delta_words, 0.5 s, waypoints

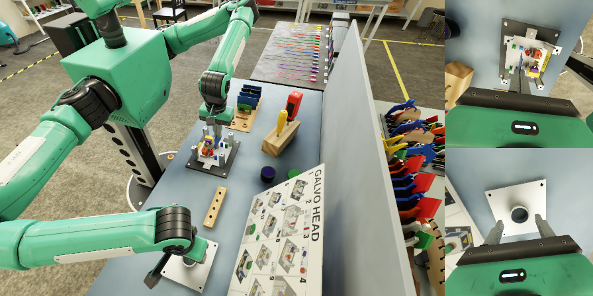R -110 619 146, 0 100 1, -94 0 34, 70. L -33 535 536, 0 100 1, -95 0 33, 1. Base. Camera 666, -2 75 66, 100 3 0

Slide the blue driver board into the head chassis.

R right 0 L left 1 down 24 tipaway 0 close 1 B500500500
